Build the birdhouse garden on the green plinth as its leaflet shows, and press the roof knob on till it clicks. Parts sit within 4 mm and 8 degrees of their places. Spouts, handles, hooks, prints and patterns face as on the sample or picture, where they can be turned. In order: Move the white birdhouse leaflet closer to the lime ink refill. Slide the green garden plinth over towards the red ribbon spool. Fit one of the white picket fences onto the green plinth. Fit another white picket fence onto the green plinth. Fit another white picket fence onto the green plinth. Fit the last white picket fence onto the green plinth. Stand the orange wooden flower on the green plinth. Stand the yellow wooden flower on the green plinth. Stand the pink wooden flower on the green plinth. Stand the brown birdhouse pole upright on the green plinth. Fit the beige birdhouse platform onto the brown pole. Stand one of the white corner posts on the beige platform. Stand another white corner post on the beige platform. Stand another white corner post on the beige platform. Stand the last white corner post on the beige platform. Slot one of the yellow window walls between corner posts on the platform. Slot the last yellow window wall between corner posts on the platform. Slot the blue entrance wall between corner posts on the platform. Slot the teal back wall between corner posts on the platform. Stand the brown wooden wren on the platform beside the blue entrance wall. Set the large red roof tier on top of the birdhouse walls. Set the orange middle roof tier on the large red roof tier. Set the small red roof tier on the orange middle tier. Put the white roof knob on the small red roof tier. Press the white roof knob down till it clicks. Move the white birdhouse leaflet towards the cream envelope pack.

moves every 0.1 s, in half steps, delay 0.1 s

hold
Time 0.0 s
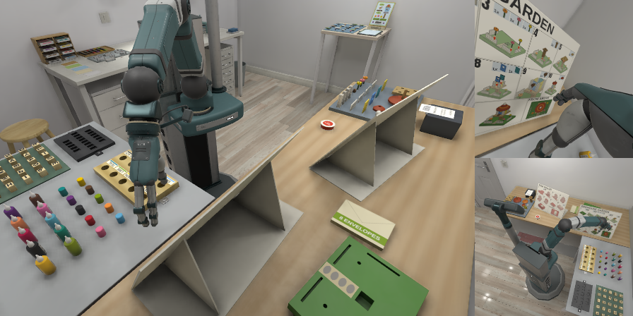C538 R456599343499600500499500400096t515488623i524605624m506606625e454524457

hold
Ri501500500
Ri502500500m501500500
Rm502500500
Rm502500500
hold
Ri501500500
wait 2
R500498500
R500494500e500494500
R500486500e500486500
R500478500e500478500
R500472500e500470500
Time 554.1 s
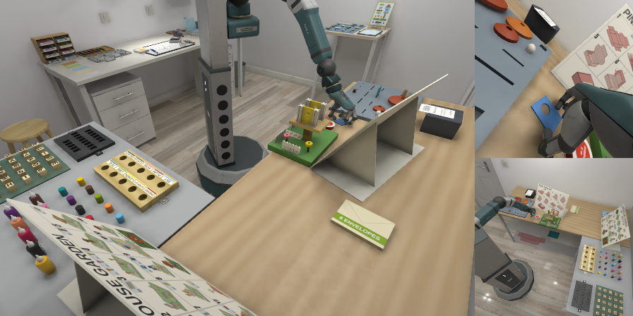C538 R609639485493600493569500428028t516517610i516576610m506545565e553522556

R499502496488480511500
R499502496491486508500
hold
R500502500499498501500
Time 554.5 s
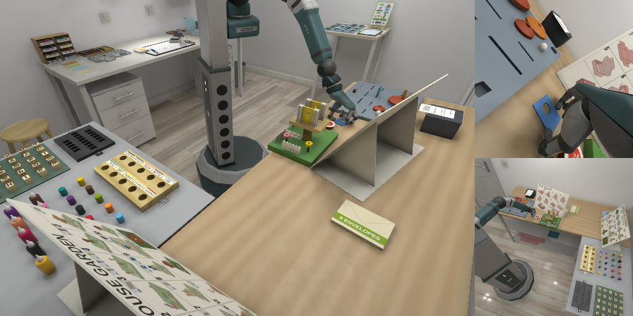C538 R608639484488598484578500438028t516517610i516576610m506545565e553522556

R500502500
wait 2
R500500500
R500498500
R500494500t499499502i500501503
R500492500
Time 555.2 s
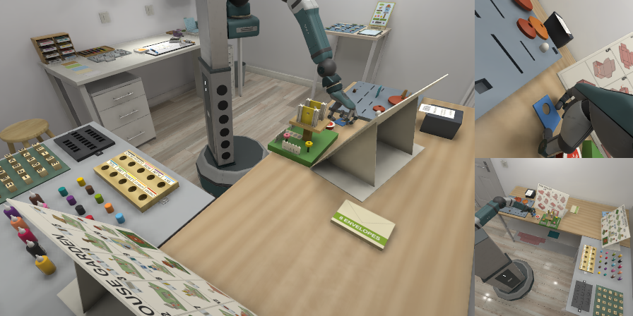C538 R608638484487598484579500438028t516518610i516576610m506545565e553522556

R500486500t500498502i500502502m500500501
R500482500t500497501i499503501m500499505
R500486500t500497500i499504500m500500506
Rt500497500m500500506
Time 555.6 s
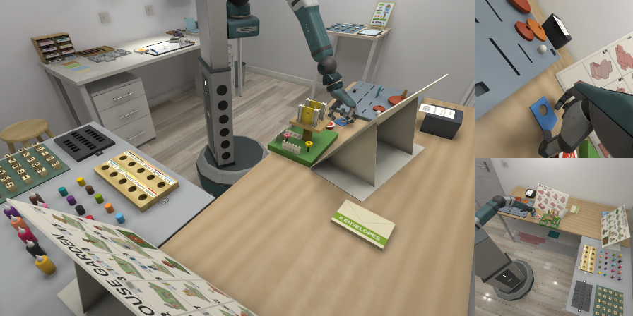C538 R608635484488598484579500438031t515515612i515579613m506544568e553519556

Rm500500505
Rt500498500i500501500
hold
hold
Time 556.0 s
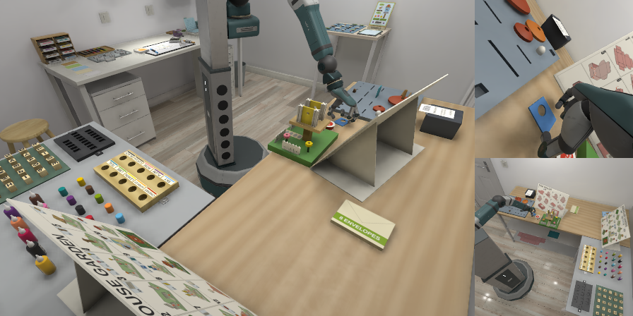C538 R608635484487598484579500438036t515512612i515581613m506544574e553519556

R508502506506508495500t500502500i500499500
R519502512510516491500t500505499i501496499m500500498
R525502518513522485500t500502500i500499500m500500501
R526504520515524484500t500503499i500497499m500500499
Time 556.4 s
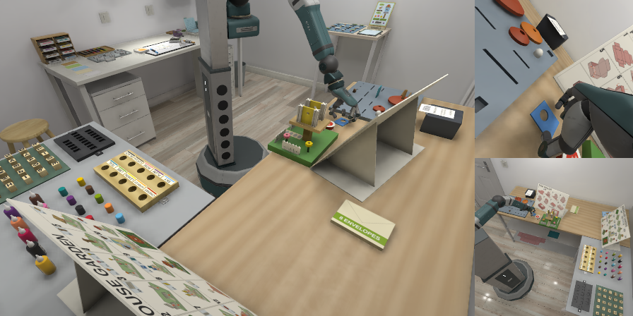C538 R611636487493599491572499431031t515515611i516579612m506544573e554520557

R523508519515522486500m500500497
R521510516512518489500
R512514510507510493500m500500497
R506514503t500497499i500503499m500500504
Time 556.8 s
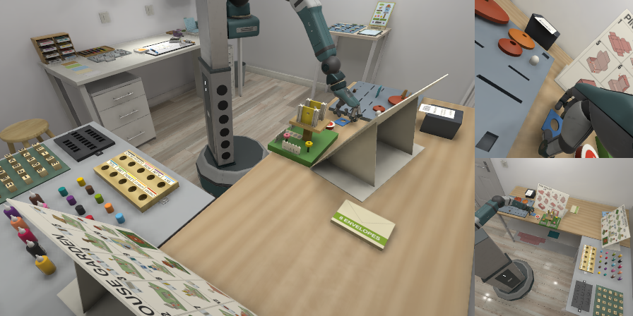C538 R616638490500600500563500422029t515517611i515577612m506544570e556522558

R500510500
R499506501500500500500m500500504
R499504501t500498500i500503500
Rt500498500
Rt501503497i501497497
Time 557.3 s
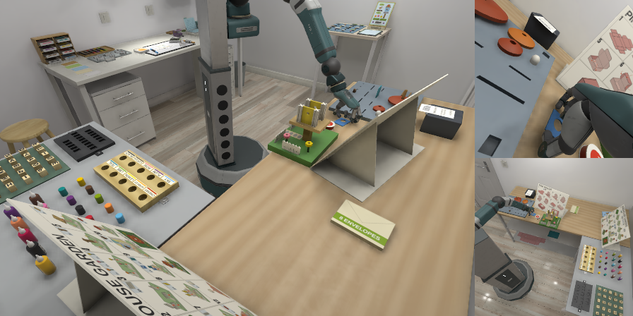C538 R616639490501600500562500422033t515514609i516580610m506544574e556523558

Rt501504497i501496497
R500504500t501505498i501495498
Rt500505499i500495500
Rt500505500i500495500
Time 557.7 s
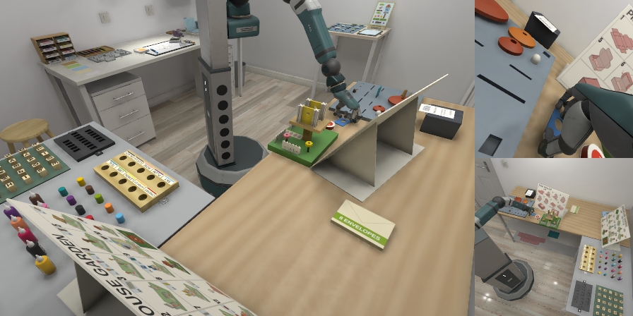C538 R616639490500600501562500422026t516518607i516575608m506544574e556523558

Rt500501500i500499500
Rt501503499i501497499m500500498
Rm500500497
Rt500504499i500496499m500500497
Ri500496499m500500497
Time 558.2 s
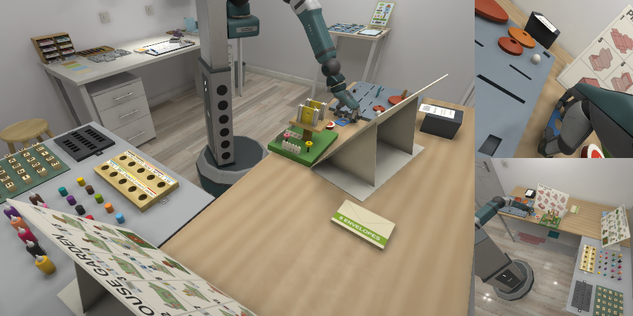C538 R616639490500600500562500422026t517519607i517575608m506544572e556523558

R500494500m500500497
R500486500m500500497
R500482500
R499482501m500500497
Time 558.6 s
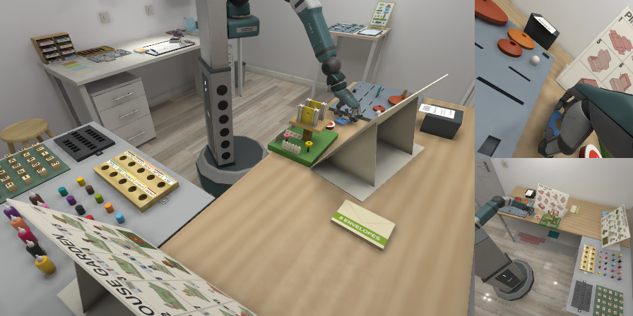C538 R616637490500600501562500422026t516519607i516575608m506544568e556521558

R500484500
R500486500
R500490500m500501498
hold
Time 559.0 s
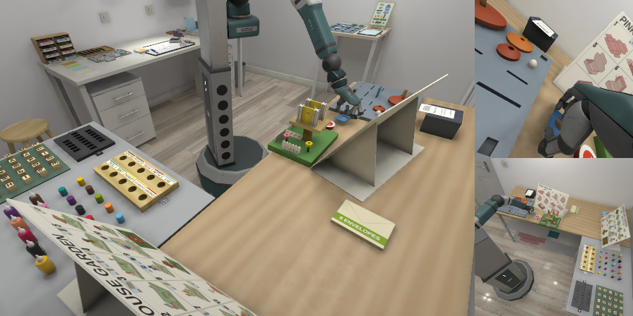C538 R616634490500600500562500422026t516519607i516575608m506544566e556519558

hold
hold
R500498500
hold
hold
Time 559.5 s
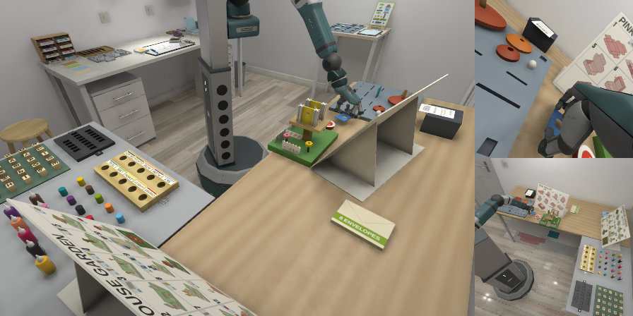C538 R616634490500600501562500422026t516519607i516575608m506545565e556518558

hold
R499482499499502499500
R494462497500504497500
R485450492499512490500
R477448486498520483500
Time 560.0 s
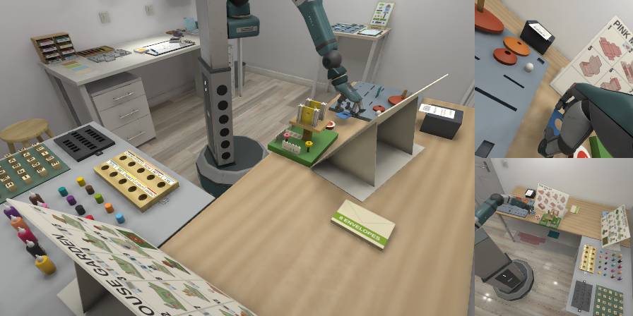C538 R615629490502600500561499420026t516519607i516575608m506545565e554512559

R470452482498526477500
R467456482497528476500
R465460480498528474500
R467460479498526474500
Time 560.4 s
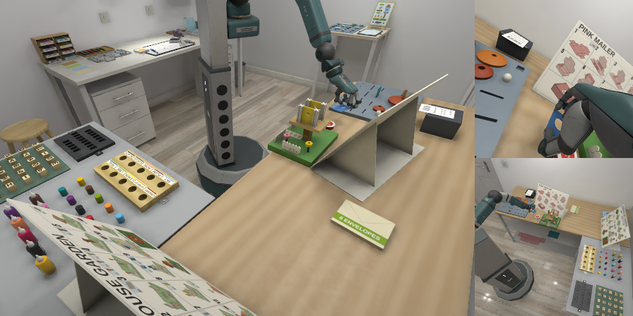C538 R609619486519598496544488411026t516519607i516575608m506545565e549503558

R466462477497526473500
R465462480497524473500
R465462480497524473500
R464462479497524473500
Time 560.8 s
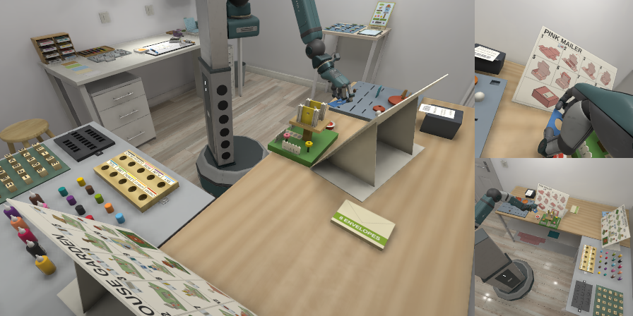C538 R603610481536593489523480405026t516519607i516575608m506545565e545497558

R464462479496524471500
R464464479497522470500
R466464477497522470500
R463466477497522470500
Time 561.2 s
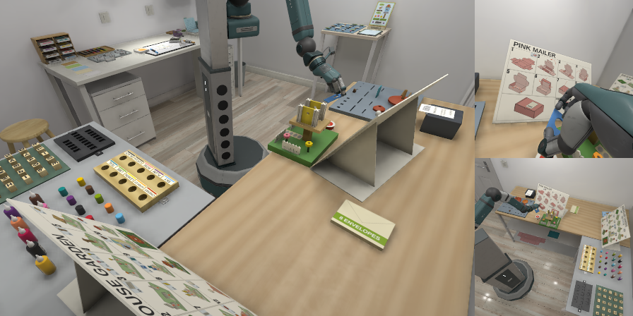C538 R596602476553583480501475403026t516519607i516575608m506545565e540494557

R463466477497520470500
R461466476496520469500
R461468476496520469500
R461470476494518467500
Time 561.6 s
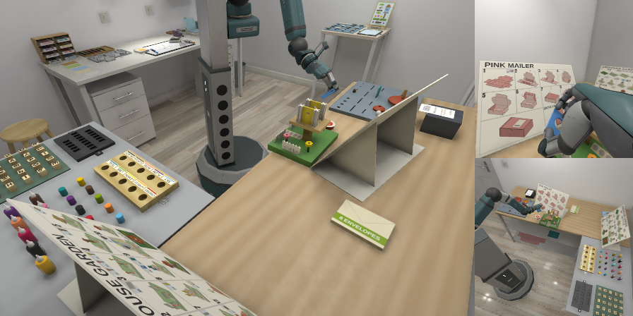C538 R589594471566568469481475405026t516519607i516575608m506545565e536492556

R461470476494518467500
R461472476494516467500
R460472474494516467500
R460474474494514467500
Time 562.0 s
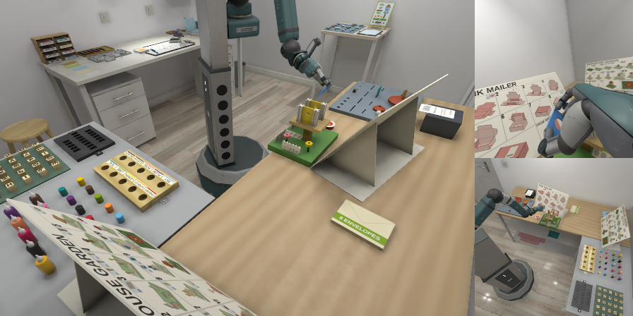C538 R581587466576550458464478409026t516519607i516575608m506545565e532493554

R459476473493514466500
R460480471492512464500
R459484473492512464500
R457486471493510466500
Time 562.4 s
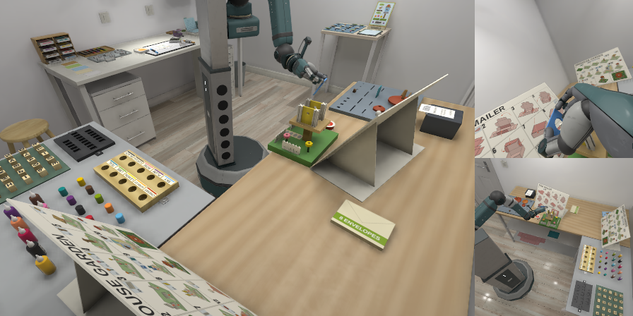C538 R573581459581528448450485415026t516519607i516575608m506545565e529497550

R457490471492510467500
R456494470490508466500
R459500473492508467500
R461504476493506471500
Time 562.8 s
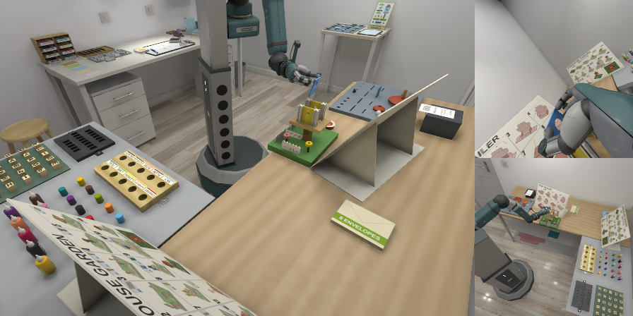C538 R565579453581504442442494419026t516519607i516575608m506545565e526504546

R471508483494504478500
R479510489495502486500
R486508494498502491500
R492506497
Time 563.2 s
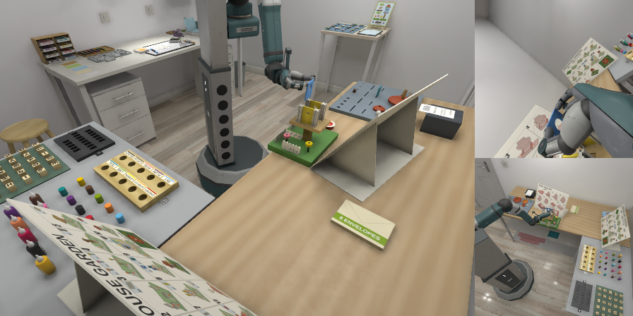C538 R560580450579490440439499420026t516519607i516575608m506545565e525511544

R496502498499500499500
hold
R500500500
hold
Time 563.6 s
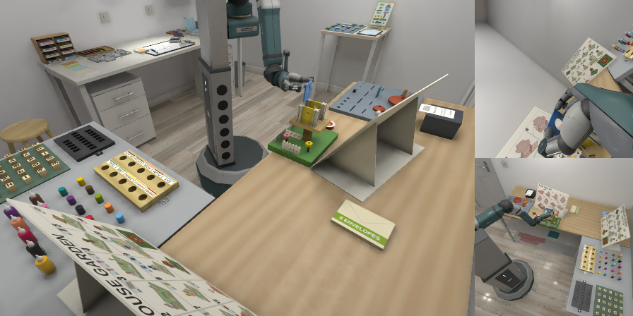C538 R559580449579489440439499421026t516519607i516575608m506545565e524511544

hold
R500504500
R499508499
R499508499501500501500
R500506500
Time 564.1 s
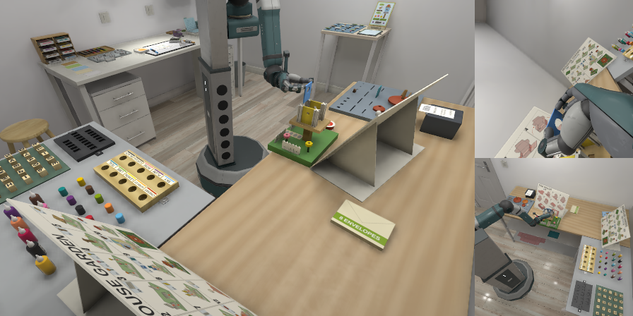C538 R559581449579489439439499421026t516519607i516575608m506545565e524512544

R500506500
R500506500
R500504500
R499504501
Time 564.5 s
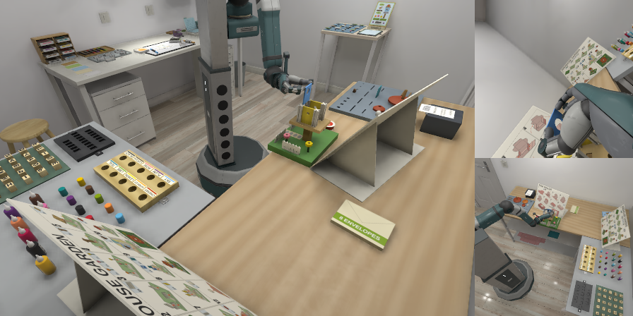C538 R559582449579490439439499421026t516519607i516575608m506545565e524513544

R500506500
hold
R500502500
hold
